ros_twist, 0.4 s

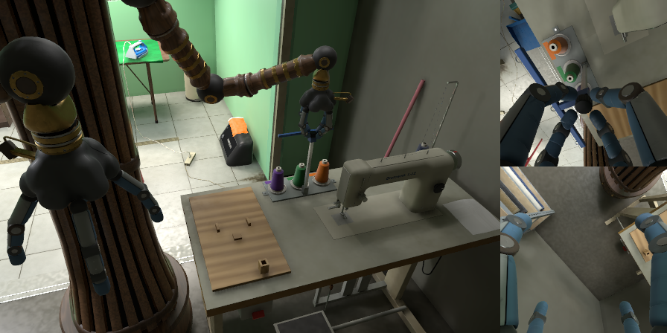R 678 -3 553, 0 0 -100, 0 100 0, 195, tips 0 -110 179, 109 0 179, 0 109 179, -109 0 179. L 228 794 310, 0 0 -100, 98 20 0, 35, tips 0 27 179, 28 1 179, 0 -27 179, -28 0 178. Base. Camera 1165 37 1010, -71 37 -60, 45 89 3

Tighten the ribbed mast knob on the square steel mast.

right_twist: {linear: {x: 0.000, y: 0.000, z: 0.000}, angular: {x: 0.00, y: 0.00, z: 0.00}}
right_gripper: {position: 0.195}
right_thumb: {thumb_x: 0.000, thumb_y: 0.000, thumb_z: 0.000}
right_index: {index_x: 0.000, index_y: 0.000, index_z: 0.000}
right_middle: {middle_x: 0.000, middle_y: 0.000, middle_z: 0.000}
right_ring: {ring_x: 0.000, ring_y: 0.000, ring_z: 0.000}
left_twist: {linear: {x: 0.000, y: -0.001, z: -0.001}, angular: {x: 0.00, y: 0.00, z: -0.06}}
left_gripper: {position: 0.024}
left_thumb: {thumb_x: 0.000, thumb_y: -0.015, thumb_z: -0.003}
left_index: {index_x: -0.015, index_y: -0.003, index_z: -0.002}
left_middle: {middle_x: 0.000, middle_y: 0.013, middle_z: 0.000}
left_ring: {ring_x: 0.010, ring_y: 0.000, ring_z: 0.000}
cmd_vel: {linear: {x: 0.000, y: 0.000}, angular: {z: 0.000}}
